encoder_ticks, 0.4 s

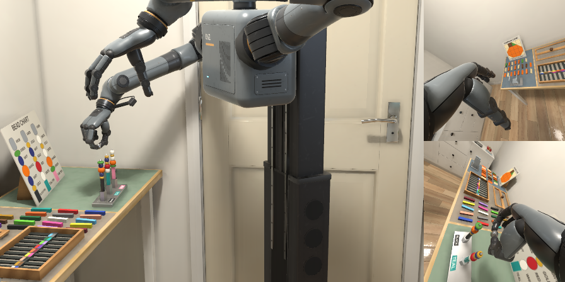R joints -41 73 15 120 91 -38 -32, 394 -426 181, 4 4 -100, 84 54 6, 4, tips 17 31 107, 25 57 109, 6 45 64, -13 42 57. L joints 78 118 -65 128 -87 56 -143, 464 274 471, 6 -1 -100, -100 0 -6, 96, tips 17 13 122, 29 -106 123, 6 -107 125, -18 -107 121. Torso joints 804. Base. Camera 723 1416 639, -36 -90 -23, -93 38 -2
1586,2881,2216,3414,3079,1617,1688,4,17,31,107,25,57,109,6,45,64,-13,42,57,2938,3387,1308,3502,1055,2686,419,96,17,13,122,29,-106,123,6,-107,125,-18,-107,121,804,0,0,2048

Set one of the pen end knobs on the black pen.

1657,2902,2132,3432,3058,1625,1694,0,18,36,106,25,52,107,6,45,64,-13,41,57,2938,3384,1309,3502,1053,2687,421,96,17,13,122,29,-106,123,6,-107,125,-18,-107,121,804,0,0,2048
